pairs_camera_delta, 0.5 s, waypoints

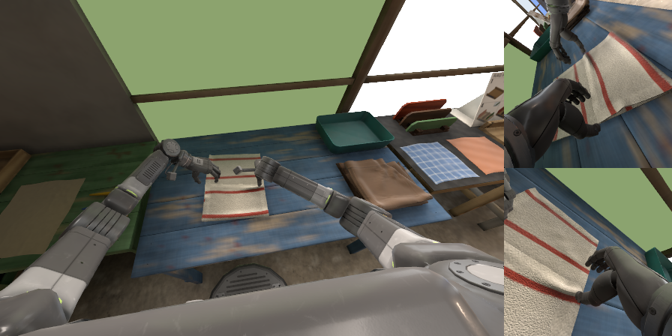R 31 43 787, -1 62 79, -4 -79 61, 58, tips 15 10 125, 21 83 125, 4 84 125, -13 84 122, -28 86 109. L -200 57 771, 1 62 78, -99 12 -9, 58, tips 15 -10 124, 21 -83 125, 4 -83 125, -12 -84 122, -28 -86 110. Base. Head -8 52. Camera 1478, 0 -61 -79

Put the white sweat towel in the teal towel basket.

R: position x=-3 y=-1 z=+1 rotation rx=+0.4 ry=-1.4 rz=-0.2 grip=+3 thumb thumb_x=+0 thumb_y=-3 thumb_z=+0 index index_x=+0 index_y=+3 index_z=+0 middle middle_x=+0 middle_y=+1 middle_z=+0 ring ring_x=+0 ring_y=+3 ring_z=+0 little little_x=+0 little_y=+2 little_z=+0 | L: position x=+6 y=-8 z=+0 rotation rx=-0.8 ry=-9.5 rz=-12.8 grip=+3 thumb thumb_x=+0 thumb_y=+2 thumb_z=+0 index index_x=+0 index_y=-3 index_z=+0 middle middle_x=+0 middle_y=-2 middle_z=+0 ring ring_x=+0 ring_y=-1 ring_z=+0 little little_x=+0 little_y=-2 little_z=+0 | base forward=+0 left=+0 turn_left=+0.0 | head pan=-0.1 tilt=+0.0
